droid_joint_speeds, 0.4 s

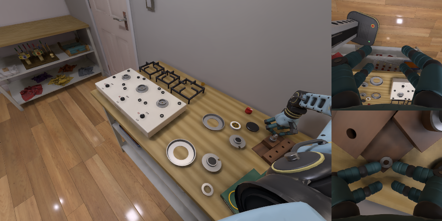R joints 27 89 -72 47 -56 58 81, 240 -734 4, 0 0 -100, 69 73 0, 14, tips 19 -15 109, 19 15 109, -19 15 109, -19 -15 109. L joints 116 70 -75 129 -56 113 87, 303 239 370, 0 0 -100, 94 33 0, 49, tips 19 33 131, 19 -33 131, -19 -33 131, -19 33 131. Torso joints 736. Base. Head -29 46. Camera 123 -40 613, 61 -33 -72, -48 -88 0

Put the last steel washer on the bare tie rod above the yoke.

[-0.01, -0.04, 0.00, -0.05, 0.00, -0.01, -0.01, 0.87, 0.000, 0.000, 0.000, 0.000, 0.000, 0.000, 0.000, 0.000, 0.000, 0.000, 0.000, 0.000, 0.00, 0.00, 0.00, 0.00, 0.00, 0.00, 0.00, 0.55, 0.000, 0.000, 0.000, 0.000, 0.000, 0.000, 0.000, 0.000, 0.000, 0.000, 0.000, 0.000, 0.000, 0.000, 0.000, 0.000, 0.00, 0.00]
